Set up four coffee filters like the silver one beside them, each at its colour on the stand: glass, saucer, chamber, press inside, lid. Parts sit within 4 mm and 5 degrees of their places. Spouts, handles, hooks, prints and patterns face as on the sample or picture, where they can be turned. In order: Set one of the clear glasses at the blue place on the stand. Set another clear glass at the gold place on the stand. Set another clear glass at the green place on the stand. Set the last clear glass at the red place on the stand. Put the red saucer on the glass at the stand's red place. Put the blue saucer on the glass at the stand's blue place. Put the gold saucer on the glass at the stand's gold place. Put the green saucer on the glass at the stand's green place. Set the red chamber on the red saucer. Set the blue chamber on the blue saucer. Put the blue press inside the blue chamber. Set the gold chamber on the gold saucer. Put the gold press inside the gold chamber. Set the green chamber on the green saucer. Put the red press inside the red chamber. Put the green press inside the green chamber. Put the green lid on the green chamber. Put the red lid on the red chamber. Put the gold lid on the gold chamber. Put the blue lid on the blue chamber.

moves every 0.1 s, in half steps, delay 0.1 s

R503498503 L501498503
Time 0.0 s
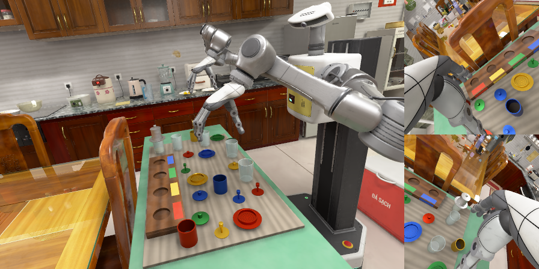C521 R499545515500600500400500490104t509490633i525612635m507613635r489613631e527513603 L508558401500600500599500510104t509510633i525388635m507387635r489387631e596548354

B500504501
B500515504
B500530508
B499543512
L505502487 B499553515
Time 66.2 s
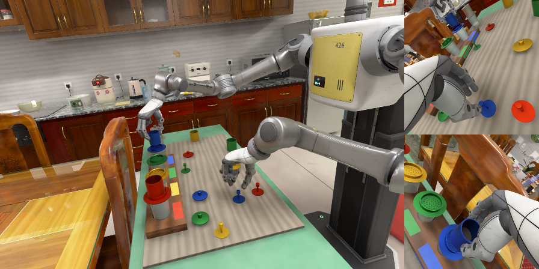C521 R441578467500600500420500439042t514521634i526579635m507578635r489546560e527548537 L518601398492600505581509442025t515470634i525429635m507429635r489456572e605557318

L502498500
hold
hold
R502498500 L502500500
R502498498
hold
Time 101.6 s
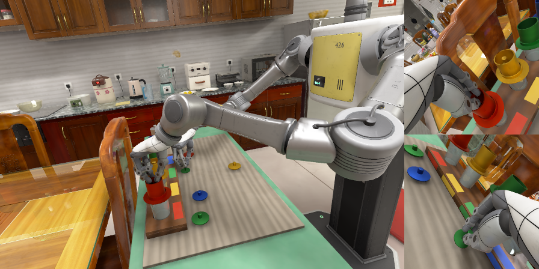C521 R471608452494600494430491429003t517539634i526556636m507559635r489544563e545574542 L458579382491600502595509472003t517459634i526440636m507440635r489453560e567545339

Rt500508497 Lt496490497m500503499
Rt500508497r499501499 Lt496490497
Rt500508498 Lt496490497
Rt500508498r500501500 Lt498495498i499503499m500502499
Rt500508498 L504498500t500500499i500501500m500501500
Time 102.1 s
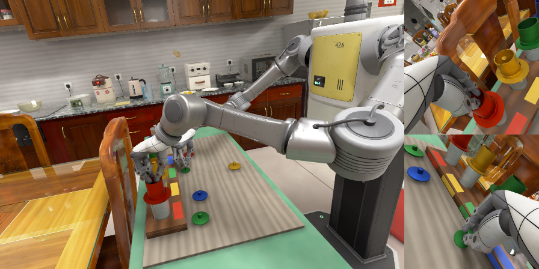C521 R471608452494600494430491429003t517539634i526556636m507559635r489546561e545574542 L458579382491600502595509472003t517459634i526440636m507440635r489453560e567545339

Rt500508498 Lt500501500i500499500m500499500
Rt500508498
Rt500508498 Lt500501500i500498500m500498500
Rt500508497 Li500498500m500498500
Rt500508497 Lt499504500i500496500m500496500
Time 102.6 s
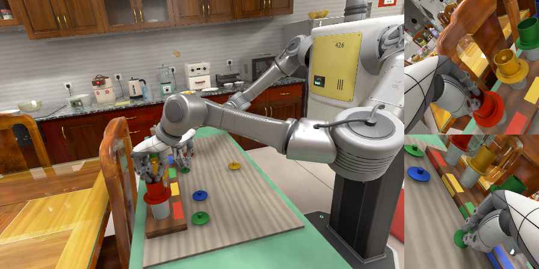C521 R471608452494600494430491429003t517539634i526556636m507559635r489546561e545574542 L458579382491600502595509472005t517460634i526439636m507439635r489453560e567546339

Rt500508497 Li500496500m500496500
Rt500508498 Lt499505500i500496500m500496500
Rt500508498 Lt499506501i500496501m500496501
R502492500t500508498 L502494500i500496501
R502478500t500508498 L502484500r500503511
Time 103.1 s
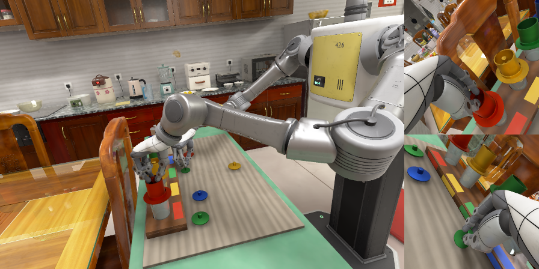C521 R471608452494600494430491429003t517539634i526556636m507559635r489546561e545574542 L458579382491600502595509472007t517461633i525437635m507437634r489453560e567545339

R502470502t500508498 L502478500t499502501i500500499m500498501
R502470502t499508498 L502478502t500497499i500503499m500501500r500502506
R502478500t499508497 L502484502t500493498i500505498m500502499r500500497
Rt499508497 Lt500494498i500503499m500502499r500500497
Rt499508497 Lt499505502i501497501m500498501r500500503
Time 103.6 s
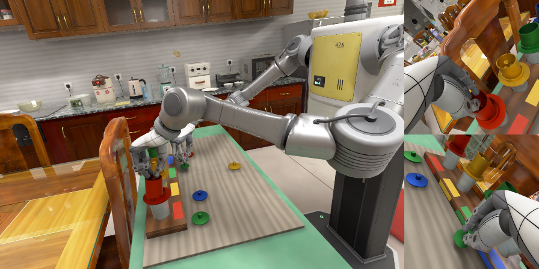C521 R471603452493600494430491429003t517539634i526556636m507559635r489546561e543572543 L458575382491600502595509472004t517459632i525439634m507438634r489456569e566544338

Rt499508498 Lm500497502
Rt499508498
R502490500t499508498m500497499 L504492500t499506501i500495501m500495501
R502476500t499508498 L506480501t499508500i500492500m500492500
R502452500498500502500t499508497 L516474500
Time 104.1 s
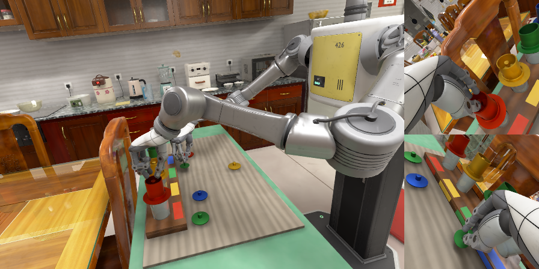C521 R471602452494600494430491429003t517539634i526556636m507559635r489546561e543572543 L458575382491600502595509472013t516464634i526435635m507435635r489456571e566543338

R502426500498502504500t499508497m500496498 L534480497500502498500
R496404498496504504500t499508498 L557494492500504498500
R487392491493506505500t499507498e465456492 L577514490500508500500e551510455
R474394483493508507500t499508498 L588536489500512498500
R458406476493508507500t499508497 L586554489500514496500
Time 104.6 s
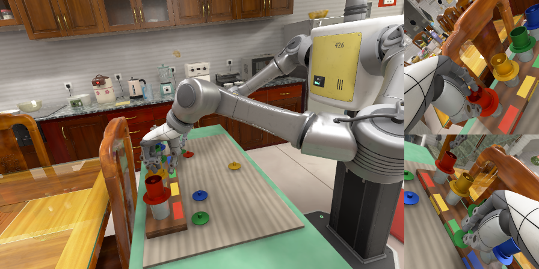C521 R469583451490599491428487432003t517539634i526556636m507559635r489546561e538565543 L469573381491600502595509469026t515470634i526428635m507428635r489456571e574543331

R443426468493506507500t499508497 L571570491500516496500
R431446463493506507500t499508497 L557588494498516496500
R431468463495506508500t499508498 L539592496498514498500
R441490468495506506500t499509498i498495498 L522582498500512498500
R460508478497504506500t499511497m500495498r500500499 L512564499500508498500
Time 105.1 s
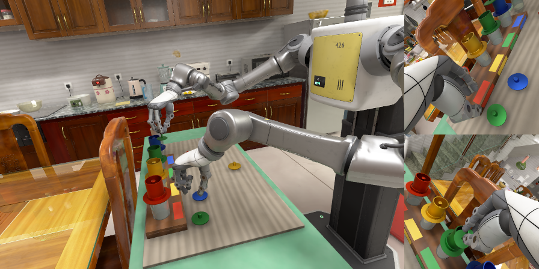C521 R454565442484598486425479437003t517539634i526556636m507559635r489546561e528555532 L485592379494600502590507457026t515471634i526428635m507428635r489456571e588552324

R479522490t499511497 L506544501500504500500
R492520497498502504500t499511497 L504524502500502500500
R500512502t499507497i499496498m499496498
Rt499507497 L502500502
Rt499507498
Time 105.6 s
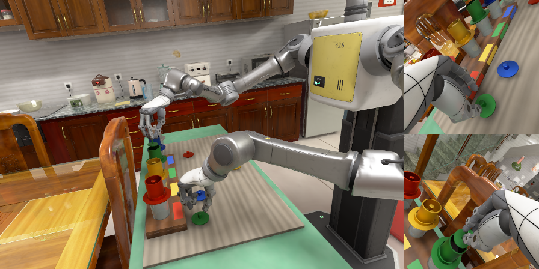C521 R448569439481597485424476439003t517539634i526557636m507560636r489546560e528556527 L487603378495600503588506453026t515471634i526428635m507428635r489456571e590556325

Rt499508498i499496499 L502498502
Rt499508498r500500501
Rt499508498
Rt498508498 L502496504
Rt498508498
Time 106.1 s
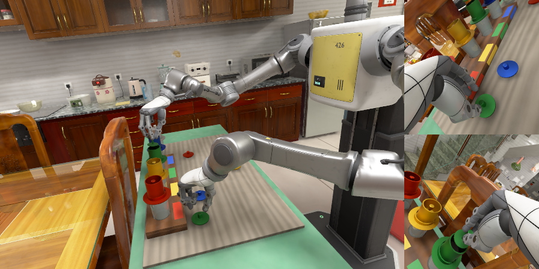C521 R448569439481597485424476439003t517539634i526557636m506559635r489546561e528556527 L487603378495600503588506453026t515471634i526428635m507428635r489456571e590556325

Rt498508497
Rt498508497
Rt498508497
R502498504t498508498 L502500502t500498500i500501500m500501500
R502502504t498508498 L502510502t501495500i500504500m500505500
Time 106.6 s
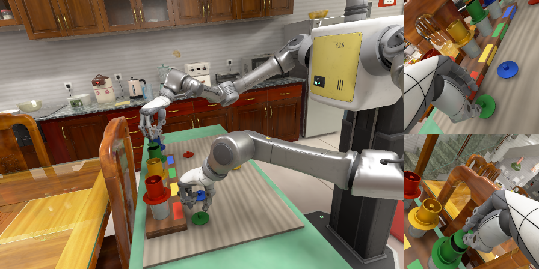C521 R448569439481597485424476439003t517539634i526557636m506559635r489546561e528556527 L487603379495600503588506453026t515471634i526428635m507428635r489456571e590556325

R500508504t498508498 L502522500
R500512502t498508498 L500526500t501496500i500504500m500505500
R502512502t498508498 L500526500t501496500i500504500m500505500
R506508503t498508497 L502520502i500504500m500505500
R508508505502500498500t498508497 L504514502t501496500i500504500m500505500
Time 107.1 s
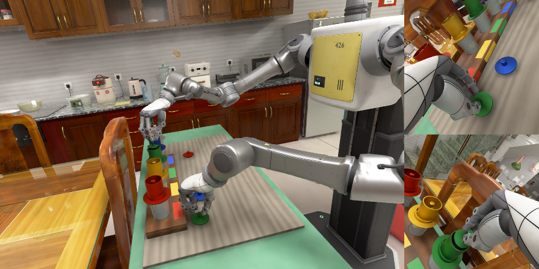C521 R447571439481597485424476439003t517539634i526556636m506559635r489546561e529557527 L486609378495600503588506453015t516465634i526433635m507434635r489456571e590559326

R502510500507500493500t498508497 Lt501496500i500504500m500505500
R496516496511500487500t498508498m500497499 Li500504500m500505500
R495524493512500485500t498508497 Lt500501500i499505500m500505500
R496530496509500487500t498508497 Lt500499500i499501500m500501500
R500522500507500491500t497508497 Lt501493498i499501499m500501498r500500499
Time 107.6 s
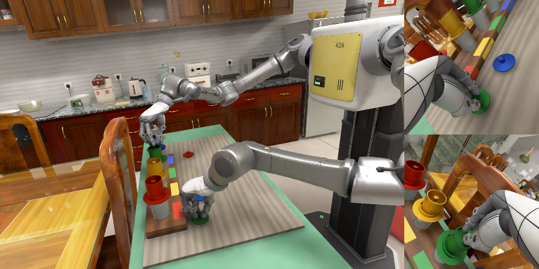C521 R447576439489599491423486438003t517539634i526557636m507560636r489546561e527555524 L487611379495600503588506453006t516462635i526439636m507441636r489456571e591560327

R502510500t497507498m500496498 L502500502t501487497i499502499m500502498r500500497
Rt497507498 Lt501487496i499504498m500505497
Rt497507498 L502498502t501489497i499506498r500500497
R502498502t497508498m500497499 Lt501490497i499507498m500506498r500500497
Rt497508498 Lt501490497r500500497
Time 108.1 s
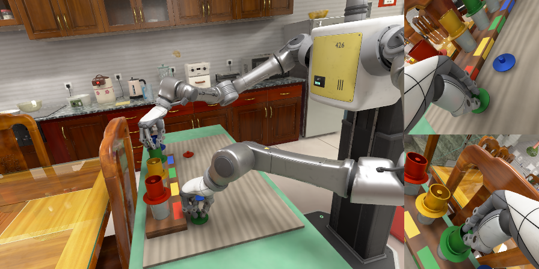C521 R447579438493600495422491438003t517539634i526556636m507559635r489546561e526554522 L487611379495600503588506453004t517459634i526438635m507441635r489456568e591560327

Rt498506498i499497499m500498499 Lt501490497r500500497
Rt499502499i500499499m500499499 Lt501489496r500499497
Rt500499500i500501500m500500499 Lt501489496r500499497
Rm500501500 Lt501489496r500499497
Rt500499500i500501500m500501500 Lt501489496
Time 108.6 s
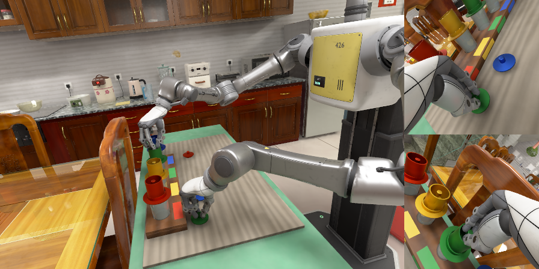C521 R447579438493600495422491438004t517538634i526557635m507560635r489546561e526554522 L487611379495600503588506453004t517460634i526439636m507441635r489455563e591560327

Rt500498500i500502500m500502500 Lt501489497r500499498
Rt499496500i500504500m500504500 Lt501489497
Rt499495500 Lt501489497r500499499
Rt499494500i500504500m500504501 Lt501489496
Ri500504501 Lt501489496
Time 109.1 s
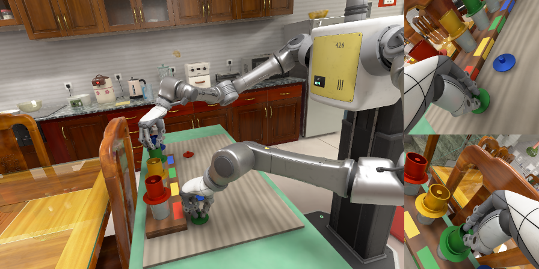C521 R447579438493600495422491438006t517538633i525559635m507562634r489546561e526554522 L487611379495600503588506453004t517460634i526439636m507441635r489454561e591560327

R502498502t499493501m500504502 L502496502t501489496
R502490502t499494502r500497510 L502484502t500489496
R502482502t499495502i500502501m500502501 L502472502t500489496
R502478502t499501501i500502500m500501500 L502468502t500489497
R502480502t500506499i500499499m500499499r500501498 L502474502t500489497
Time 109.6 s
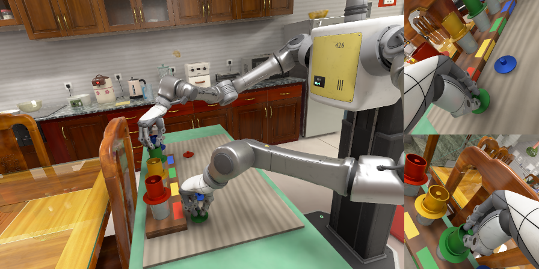C521 R447578438493600494422491438008t516537633i525561635m507562634r489543569e526553522 L487608379495600503588506453004t517460634i526439636m507441635r489454560e591559326

Rt500504499i500500499r500500497 L502484500t500489497i499505498
Rt500498501i501503500m500503501r500500502 L502492500t500489496
Lt500489496
Rr500500503 Lt500489496
R504496502t499497500i500503500m500503500 L502496502t500489496
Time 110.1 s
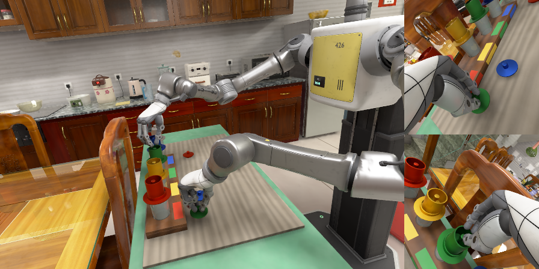C521 R447575438493600495422491438010t516538634i526563635m507564635r489543571e526552522 L487605378495600503588506453004t517460634i526439635m507441636r489454560e590557325

R504486502t499494500i500506500m500506500 L502484504t500489496
R504478504t499493500i500507500m500507500 L501470508t500489497
R507472511 L498454524500502502500t500489497
R512474521 L491446545t500489497
R518486536 L487440569502500502500t500489496
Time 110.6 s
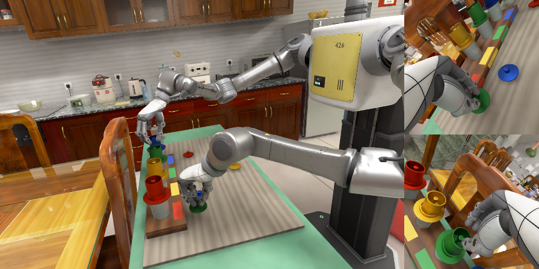C521 R447572439493600495422491438025t515530634i526571635m507571635r489543572e525551523 L486600380494600503588506453004t517460634i526439635m507441635r489454560e589555325

R525502551500502500500 L483440585502498504500t500489496
R534518566500504498500 L479444592502498504500t500489496
R539530572500504498500e529526569 L473448592503498506500t500489496
R541538574500504498500 L465452587503498506500t500489497
R541542574502504498500 L457452584503498506500t500489497
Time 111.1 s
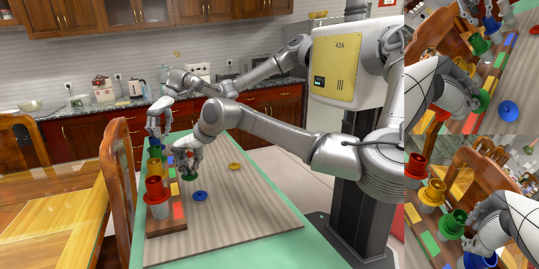C521 R454574453493600495421491439026t515530634i526572635m507572635r489543572e530555536 L481585401491599505588510454004t517460634i526439635m507441636r489454560e576554334

R541546574502506498500 L450452579503500506500t500489497
R539548572 L442454575503500506500t500489496
R539550570500504498500 L437456570503498506500t500489496
R537550568500506498500 L431458567503498508500t500489496
R536552564 L431464563t500490496
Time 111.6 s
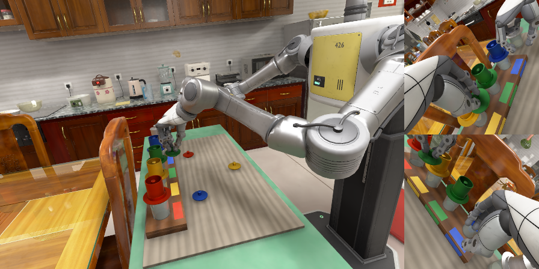C521 R464586472493600496418492443026t515530634i526572635m507572635r489543572e542564554 L466573422486599507588516455004t517460634i526439635m507441636r489454560e560550351

R534554558502504498500 L434472560501498506500t500490497
R528550545 L443486549501498506500t500489497
R519544530500502498500 L456500538t500489497e472482554
R512534517 L474512519502500504500t500489496
R507522507 L487516507t500489496
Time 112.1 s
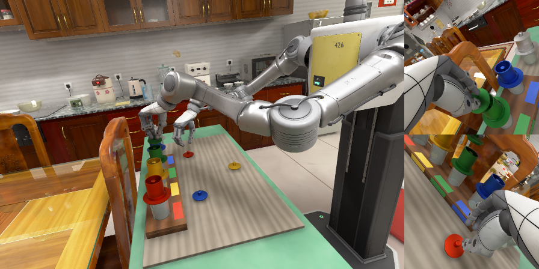C521 R472600486494600496416493445026t515530634i526572635m507572635r489543572e554570565 L449568437483598508588519456004t517460634i526439635m507441636r489454560e549544369

R504510500 L498514500t500489496
Lt500490497
Lt500490497m499506497
Lt500490497
Lt500489496
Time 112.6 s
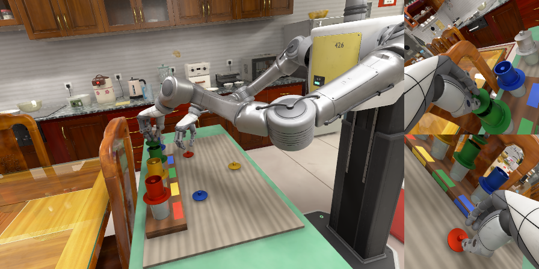C521 R472603487495600496416494446026t515530634i526572635m507572635r489543572e556571566 L447571438482598509587521456004t517460634i526439635m507441635r489454560e549545371

Lt500489497m500505498
L502498496t500489497m500504498
R502496496 L503498494t500490497
Lt500490496
R502496496 L504498496t500490496
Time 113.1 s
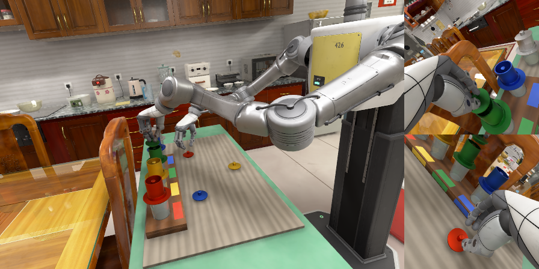C521 R472603487495600496416494446026t515530634i526572635m507572635r489543572e556571565 L447571438481598509587521456003t517459634i526439635m507442635r489454560e549545370

Lt500490497
Lt500490497
R502502498t500503500i500499500m500498500 Lt500490497
R502512498t501505500i500496500m500495500 L504504498t500489497
R502522498502502500500t501505500 L504508496t500490497
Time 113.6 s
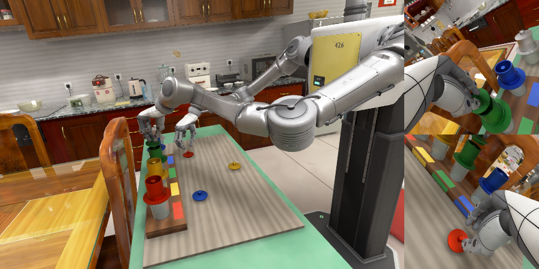C521 R472603486495600496416494446025t515530634i526571635m507572635r489543572e556571565 L447571437481598509587521456003t517460634i526439635m507442635r489454560e549545370

R502526498t501504500i500496500m500495500 L504512496t500490497
R502526498t501504500i500496500m500495500 L504510496t500490496
R502520498t501504500i500496500m500495500 L508508497t500490496
R502510498t501504500i500496500m500495500 L508506497500498498500t500490497
R502502498t501504500i500496500m500495500 L502506498495498489500t500490497
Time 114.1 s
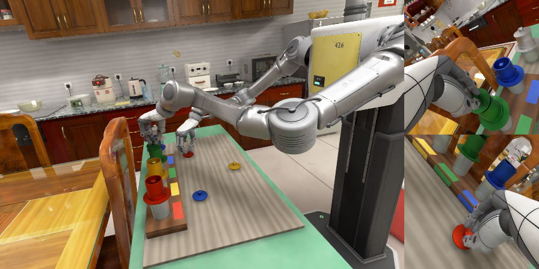C521 R472610486495600497416494446011t516537634i526565635m507563635r489543572e557574564 L448574437481598509587521456003t517460634i526439635m507442635r489454560e550547370

Rt501504500i500496500m500495500 L496506502492500483500t500490497
Rt500499500i500496500m501500500 L491502505492500483500t500490497
Rt500502499i499500500m500499499 L494500503493500485500t500490497
Rt501507498i499499499m500497498r500500498 L498498502t500490497
Rt501511497i499498499m499495498r500500497 Lt500490497
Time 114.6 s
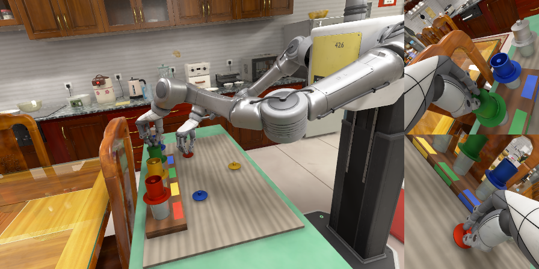C521 R472610486495600497416494446006t516538635i526561636m507560636r489543572e558574564 L447576438494600504589507456003t517459634i526439635m507442635r489454560e546541376

Rt501509498r500500497 Lt500490497
Rt500507498i499496499r500500497 Lt499490497
Rt500506498r500500497 Lt500493498i499504499m500503499
Rt500507498r500500497 L504500500500502500500t500498500i500501500m500501500
Rt500507498m500497499r500500497 Lt500501500i500499500m500499500
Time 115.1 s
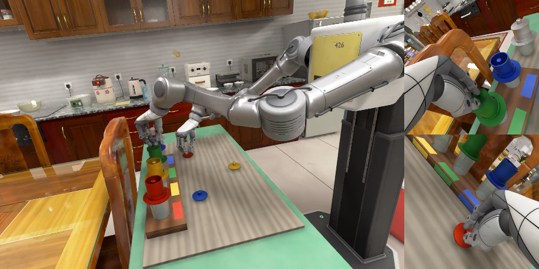C521 R472610486495600497416494446004t517541634i526562635m506559635r489544567e558574564 L447576437495600503589506456003t517460634i526439635m507442635r489454560e545540376

L502500498
Rt500507498r500501497 L502496496t500501500i500499500m500499500
L502482498i500499500m500498500
Rt500507498r500501498 L506466499t499504500i500496500m500496500
Rt500507498r500501499 L520458502t499507500i500492500m500489500r500501504
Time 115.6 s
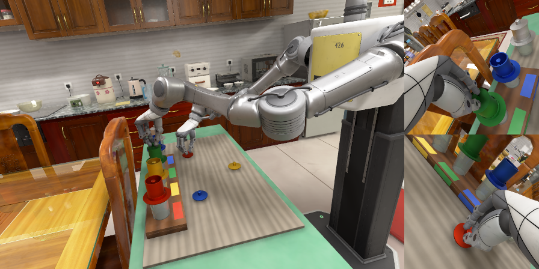C521 R472610486495600497416494446004t517540634i526562635m506559635r489544562e558574564 L447575438495600503589506455007t517462634i526437636m507440635r489454560e545540376

Rt500507498r500502499 L538462502500502500500t499509500i499491500m500488500r500503507
Rt500507498 L562482506i499495500m500492500r500503507
Rt500507498 L581502510500502500500r500501506
Rt500507498 L597524512500502500500r500500504e531542455
R502494498t500507498 L605536513500504498500
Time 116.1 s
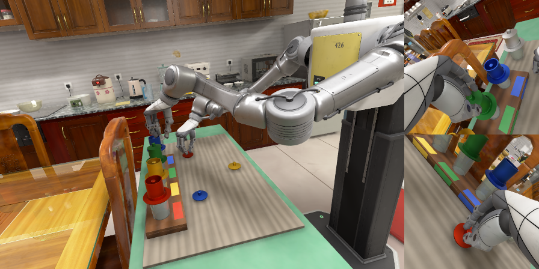C521 R472610486495600497416494446004t517540634i526562635m506559635r489546561e558574564 L459569439494600503589507454027t515471634i525428636m507428635r489457568e548542369

R502482498t500507498 L609546515500504498500
R500462496t499507498 L607550515500504498500r500500501
R500438484498498502500t499507498 L605554515500504498500
R499422466t499507498 L603554512500506498500
R496418441500498502500t499507498 L605556513
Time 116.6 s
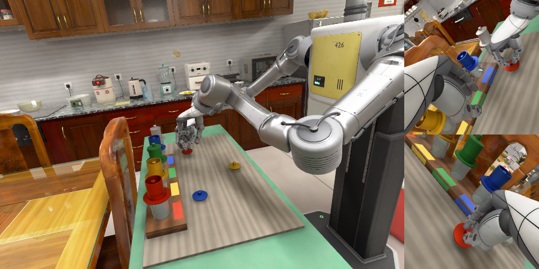C521 R472603485494600496416493446004t517540634i526562636m506559635r489547561e555572564 L485580443493600503587507452027t515471634i525428636m507428635r489457571e559556359

R492422421500496502500t499507498 L603558512498504498500
R489430408498496502500t499507498 L603560514498504498500
R490438402498496504500t499507498 L597556514500504498500e545548489
R488444398498496504500t499507498 L585550511
R489448394496496504500t499507498 L567544509500502498500
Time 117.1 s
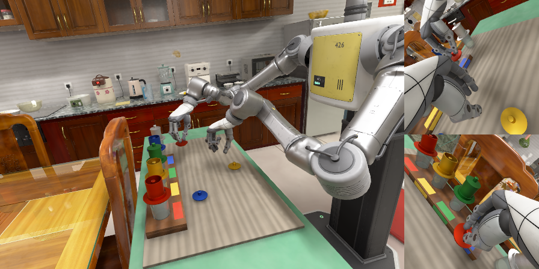C521 R469585465492600495418491444004t517540634i526562636m506559635r489547561e542566550 L512595447494600503585507448027t515471634i525428636m507428635r489457571e572571355

R489454392495496506500t499507498 L546534507
R489460394497496506500t499508497 L528524505
R489464394497496506500t499509497i499495498m500496498r500500499
R489468390495496506500t499510497i499494498 L506502501
R489474390495496506500t499510497e477472409
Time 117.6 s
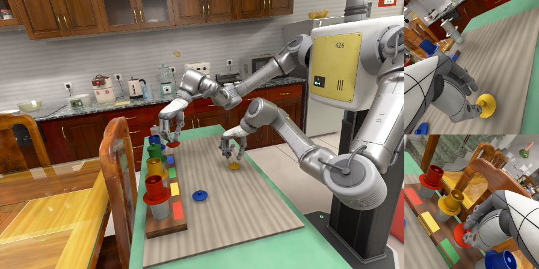C521 R465573437489599492420487441004t517541634i526562635m506559635r489547561e531561527 L522603448495600503585506448027t515471634i525428636m507428635r489457571e579578354

R487480388495496506500t499510497e481468410
R487484388495496506500t499510497e488470404
R487490388495496506500t499510497
R487494388497496506500t499510497
R489498394497496506500t499510497
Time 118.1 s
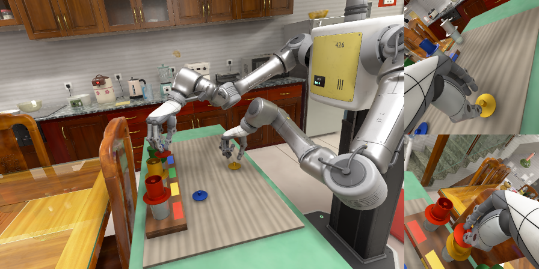C521 R461569407486598489423482438004t517541634i526562635m506559635r489546560e527553502 L522603448495600503585506448027t515471634i525428636m507428635r489457571e579577354

R489500406t498510497
R491504427496498504500t498510497 L502498502500498500500
R495508451t498510496
R497510474t498510496
R499506492t498509497i499495498
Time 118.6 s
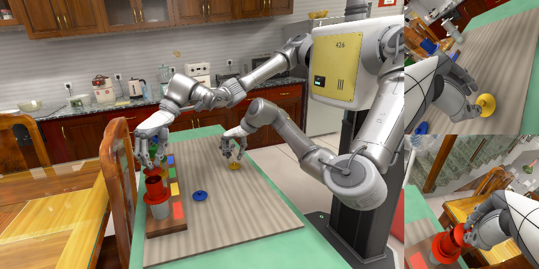C521 R458570384485598487425480437003t517541634i526562635m506559635r489546560e529546481 L522603448495600503585506448027t515471634i525428636m507428635r489457571e579578355

Rt498506498i499496498m500498499
R502500504t498506498
Rt498506498
Rt498507498i499496499
Rt498507498
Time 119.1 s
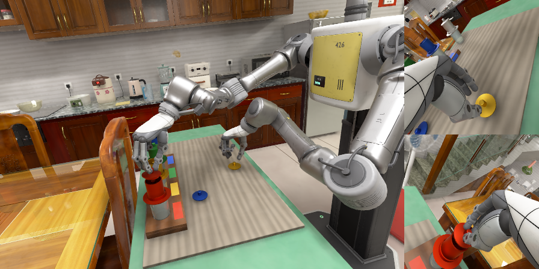C521 R458571383484598487425479437004t517540634i526562635m507559635r489546560e529546480 L522603448495600503585506448027t515471634i525428636m507428635r489457571e579578355

R501498506t498507498r500500501 L500500504
Rt498507498
R501498506t497507498
Rt497507498
Rt497507498
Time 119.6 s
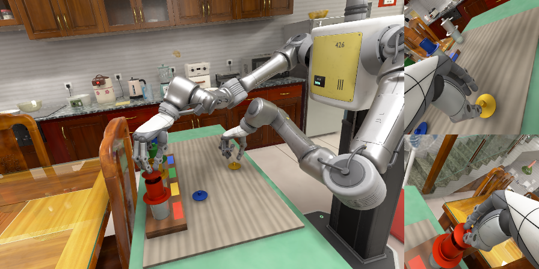C521 R458571383484598487425479437004t517540634i526562635m507559635r489547561e529547480 L522603448495600503586506448027t515471634i525428636m507428635r489457571e579578355

Rt497507498
R504500502t497507498 L502504504t501496500i500504500m500503500
R502506502t497507498 L502516504t501494500i500506500m500505500
R502510502t497507498 L504526504i500506500
R502510502t497507498 L504528502t501495500i500506500m500505500
R504510504t497507498 L502524500t501495500i500506500m500505500
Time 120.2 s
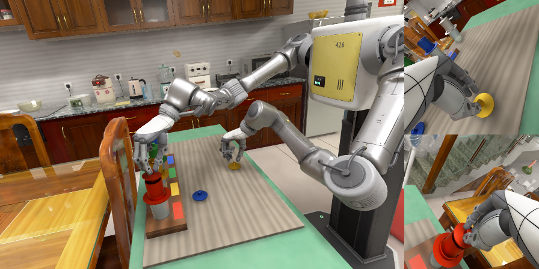C521 R458572383484598487425479437004t517540634i526562635m507559635r489547561e530547480 L522606449495600503585506448017t516466634i525433636m507432635r489457571e580579355

R507508507t497507498 L500516502t501495500i500506500m500505500
R505506507502500496500t497507498 L502510502t500498500i500506500m500505500
R500504502509500489500t497507498 Lt500501500i500502500m500505500
R496502496514500485500t497506498 Li500501499m500505500
R497502494514500485500t497507497 Lt501495499i500503499m500500499
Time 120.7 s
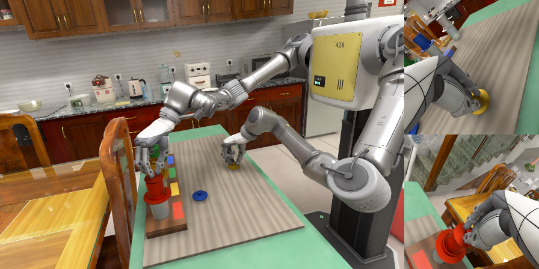C521 R458575384488599489425484436004t517541634i526562635m507560635r489547561e530547479 L522610449495600503585506448007t516463635i526440636m507439635r489457571e582581356

R498500498509500489500t497506498 Lt501490498i499505499m500500499r500500498
R500500502t497506498 Lt501489497i499506499m500501499r500500497
Rt497507498m500497499 Lt501491497m500504498r500500497
Rt497508497r500500499 Lt501491497i499507497r500500497
Rt497509496i499495498m500496498 Lt501491497r500500497
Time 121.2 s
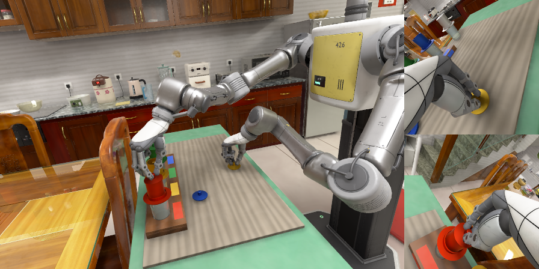C521 R458575383496600496424494436004t517540634i526562635m507559635r489547561e530540473 L522611449495600503585506448004t517461634i526441636m507439635r489457569e582581356

Rt497510496 Lt501491498i498506498r500500497
Rt498505499i500497499m500498499 L500494498
Rt500500501i500501500m500500501r500500501 L501484490t501490497m499504499r500499497
Rm500501500 L501472472t501490497r500499497
Rt500499500i500501500m500501500 L499462448500498502500t501490497r500499497
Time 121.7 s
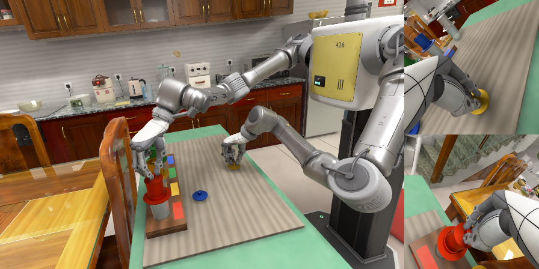C521 R458575383495600496424494436005t517540634i526562635m507559635r489547560e530540473 L522609448495600503585506448004t517461635i526442636m507440635r489456564e582580355

R504494502i500501500m500502500 L497456427500494502500t501490497i498507497r500499498
R504484502t500499499i500502500m500502500 L497452411500490500500t501490497e517456429
R504470502t499495499i500506500m500506500 L496450405500490498500t501489496m500504498r500499499
R508456505500496500500t499492500i499509500m500511500r500498505 L496450403500488500500t501488496i498508497r500498499
R513458511500494500500t499492500i500507500r500497507 L498450403498486500500t501488496
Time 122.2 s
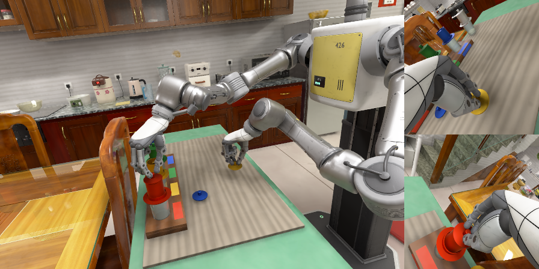C521 R458573383495600496424494436010t516538634i526566635m507563635r489547561e529539473 L521598428494600503588506454003t517461634i526442636m506440635r489455561e587571339

R522470520500492500500i500503500r500498507e487496529 L498452403498486500500t501488496
R531488529500488500500r500499505 L496454403498486500500t501488496
R541508536500484500500t500499500r500500503 L496454403500486500500t501488496
R548526539500478500500r500500502 L498454403500486500500t501488496
R556542544500474498500 L496454401498486500500t501488496
